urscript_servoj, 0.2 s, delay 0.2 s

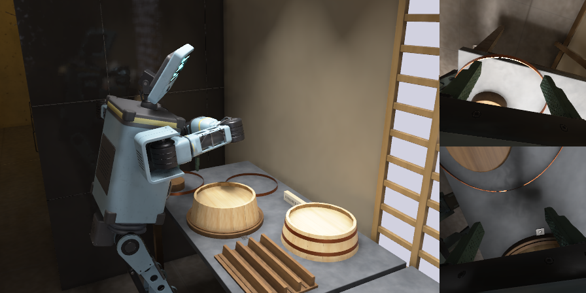R joints 111 -7 -99 107 92 -78 23, 261 112 136, 0 2 -100, 100 1 0, 91. L joints 101 104 -93 134 -93 84 -58, 257 448 136, 0 -2 -100, 100 2 0, 88. Torso joints 484. Base. Camera -416 -1623 884, 42 85 -32, 89 -45 -1
servoj([1.9348, -0.1301, -1.7310, 1.8692, 1.6056, -1.3623, 0.4058]) # right
rq_move(45) # right
servoj([1.7592, 1.8115, -1.6198, 2.3472, -1.6300, 1.4612, -1.0152]) # left
rq_move(51) # left
set_torso([0.484])
set_base([0.000, 0.000, 0.0000])

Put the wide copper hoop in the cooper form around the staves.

servoj([1.8035, -0.1708, -1.8835, 1.8004, 1.4551, -1.2645, 0.4117]) # right
servoj([1.6070, 1.7381, -1.7771, 2.2927, -1.8237, 1.2142, -0.9597]) # left
set_base([0.000, 0.000, -0.0001])
